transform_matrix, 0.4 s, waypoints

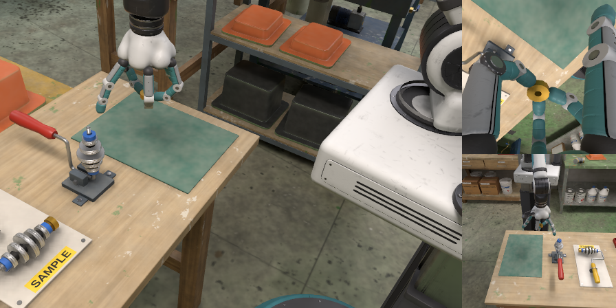R 545 156 192, 0 -1 -100, -99 15 0, 23, tips 0 -20 132, 93 -30 144, 11 15 132, -12 16 132, -89 -29 145. Base. Camera 27 708 709, 37 -66 -65, -81 -57 12
matrix: -0.149 -0.989 -0.004 0.545 -0.989 0.149 -0.006 0.156 0.006 0.003 -1.000 0.192; gripper: 0.023; thumb: 0.000 -0.020 0.132; index: 0.093 -0.030 0.144; middle: 0.011 0.015 0.132; ring: -0.012 0.016 0.132; little: -0.089 -0.029 0.145
base: 0.000 0.000 0.000

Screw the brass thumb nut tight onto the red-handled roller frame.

matrix: 0.079 -0.997 0.001 0.578 -0.997 -0.079 -0.001 0.245 0.002 -0.001 -1.000 0.184; gripper: 0.008; thumb: 0.000 -0.015 0.129; index: 0.100 -0.033 0.140; middle: 0.008 0.012 0.130; ring: -0.008 0.011 0.129
